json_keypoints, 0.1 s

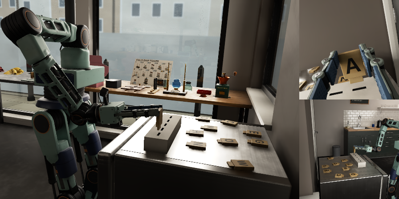R 491 -252 981, 99 1 16, 1 -100 1, 44. Base. Camera 700 -1046 1205, -27 94 -22, 96 28 4
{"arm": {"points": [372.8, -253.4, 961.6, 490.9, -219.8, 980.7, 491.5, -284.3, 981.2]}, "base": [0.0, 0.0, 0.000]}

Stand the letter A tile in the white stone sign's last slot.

{"arm": {"points": [373.6, -254.5, 956.9, 491.9, -226.0, 975.5, 492.2, -281.4, 975.9]}, "base": [0.1, 0.2, 0.000]}
